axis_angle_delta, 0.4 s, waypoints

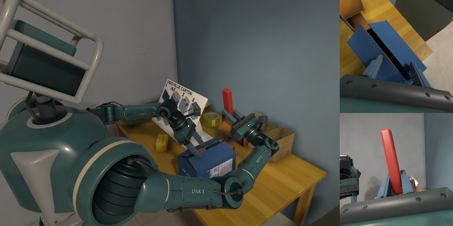R 626 -145 322, 14 89 42, 95 -24 18, 22. L 475 -114 204, 24 -53 -81, -91 -41 0, 67. Base. Camera -113 -548 756, 63 62 -46, 67 -73 -7

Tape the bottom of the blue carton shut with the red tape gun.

right position: -0.1 0.1 0.1; gripper: 0.0
left position: 0.1 0.1 -2.7; rotation: 0.04 0.04 -1.00 8.9; gripper: 6.7
